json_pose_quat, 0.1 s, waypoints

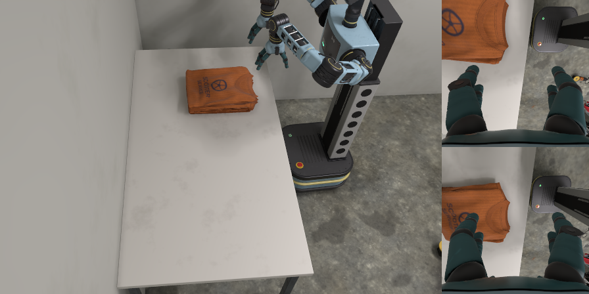R 418 -95 272, 0 0 -100, -100 0 0, 112, tips 18 -66 131, 19 66 131, -19 66 131, -19 -67 131. L 417 96 272, 0 0 -100, -100 0 0, 112, tips 18 66 131, 19 -66 131, -19 -66 131, -19 66 131. Base. Camera 877 1464 1492, -11 -60 -79, -99 14 3
{"right": {"position": [0.418, -0.095, 0.272], "rotation": [0.001, -0.706, 0.708, -0.002], "gripper": 0.112, "thumb": [0.018, -0.066, 0.131], "index": [0.019, 0.066, 0.131], "middle": [-0.019, 0.066, 0.131], "ring": [-0.019, -0.067, 0.131]}, "left": {"position": [0.417, 0.096, 0.272], "rotation": [0.001, -0.707, 0.707, -0.001], "gripper": 0.112, "thumb": [0.018, 0.066, 0.131], "index": [0.019, -0.066, 0.131], "middle": [-0.019, -0.066, 0.131], "ring": [-0.019, 0.066, 0.131]}, "base": [0.000, 0.000, 0.000]}

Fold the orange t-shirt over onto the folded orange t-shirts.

{"right": {"position": [0.421, -0.095, 0.270], "rotation": [-0.005, -0.706, 0.708, 0.004], "thumb": [0.019, -0.066, 0.131], "ring": [-0.019, -0.066, 0.131]}, "left": {"position": [0.421, 0.096, 0.270], "rotation": [-0.005, -0.707, 0.708, 0.004], "index": [0.019, -0.065, 0.131]}}
